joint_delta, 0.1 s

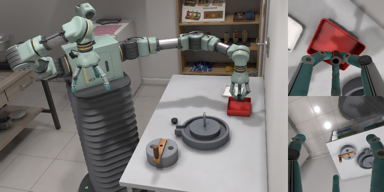R joints 124 26 -88 91 -108 134 110, 439 -109 393, 0 0 -100, 0 100 0, 142, tips 0 -82 147, 71 41 147, -71 41 147. L joints 92 72 -99 60 -118 102 -24, 449 646 85, 0 0 -100, 94 35 0, 19, tips 0 18 147, 16 -9 146, -14 -9 146. Torso joints 372. Base. Camera 1614 -349 953, -82 32 -48, 42 90 -11

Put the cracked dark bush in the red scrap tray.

R500499500500500500500500 L480499504500511479510485t500489495i487508493m513507493 B500500500
